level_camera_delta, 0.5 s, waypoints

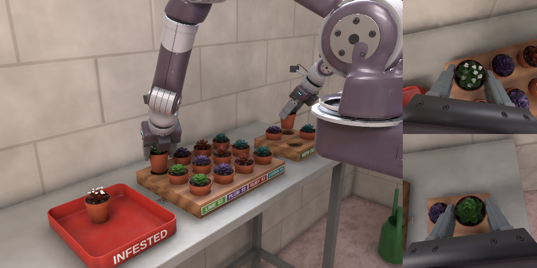R 304 333 1186, -43 82 38, 66 0 75, 57. L -126 351 874, -18 81 56, 95 0 30, 57. Camera 1297, -1 32 95, 100 2 0

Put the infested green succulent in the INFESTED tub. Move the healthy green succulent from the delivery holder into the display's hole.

R424452446500479500498 L491437454501490500497
